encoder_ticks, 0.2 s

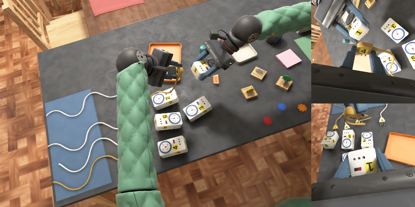R joints 75 48 -75 106 -96 45 -7, 850 -91 174, 40 66 -63, 87 -48 5, 55. L joints 89 28 -85 75 127 -74 44, 895 -17 223, -23 -64 -73, -10 76 -64, 33. Torso joints 586. Camera 589 375 928, 35 -32 -88, -78 -62 -9
2903,2594,1194,3255,955,2563,1966,55,3061,2362,1082,2904,3489,1202,2551,33,586

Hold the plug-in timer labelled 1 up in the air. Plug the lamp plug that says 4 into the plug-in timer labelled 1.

2919,2582,1193,3210,969,2561,1944,42,3094,2335,1057,2872,3545,1189,2783,21,587
